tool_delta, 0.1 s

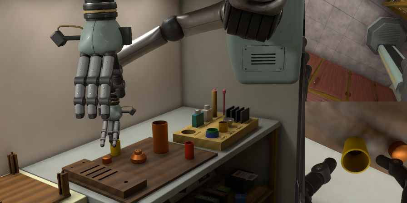R -180 523 1521, -1 100 -3, -14 -3 -99, 56, tips 0 -38 145, 23 100 132, 0 36 147, -23 102 130. L -92 167 716, 0 100 0, 24 0 97, 126, tips 0 76 145, 23 -74 147, 0 -74 147, -23 -74 147. Base. Camera 599, -1 24 97, 100 5 0

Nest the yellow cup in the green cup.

R500500503500500500501t500499500i500504496m500501500r500500500 L500500500500500500500 B500500500
